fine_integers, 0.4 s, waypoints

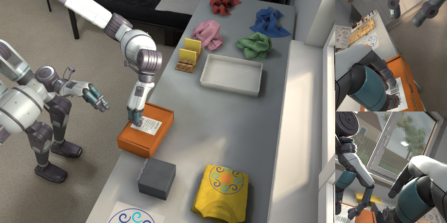R 567 -154 921, 75 -7 -65, 62 -25 74, 11, tips 22 36 153, 23 80 155, 9 54 93. L 683 -88 828, 1 0 -100, -3 100 0, 20, tips 21 -38 153, 30 -79 154, 6 -78 154. Base. Camera 1067 -850 1830, -21 63 -75, 95 32 0
56731,-15414,92101,19569,14567,8282,1098,2161,3583,15293,2341,8026,15481,869,5416,9257,68261,-8769,82784,-547,31337,10,2001,2115,-3791,15329,3000,-7854,15447,614,-7811,15433,0,0,0

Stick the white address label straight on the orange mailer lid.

56721,-15414,92099,19566,14561,8269,1104,2178,3574,15292,2312,7977,15479,868,5407,9208,67322,-8655,81465,-547,31380,9,2032,2121,-3734,15333,2999,-7832,15453,615,-7832,15442,-2,8,-3
